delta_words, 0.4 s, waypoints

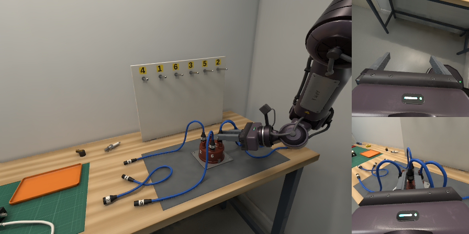R 151 314 536, -82 23 52, 53 -2 84, 19. L -14 264 -280, -45 73 51, 79 7 61, 110. Camera 1246, -2 40 92, 100 6 0

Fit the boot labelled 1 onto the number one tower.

R up 1 near 1 tipaway 0 close 19 L near 1 tipaway 0
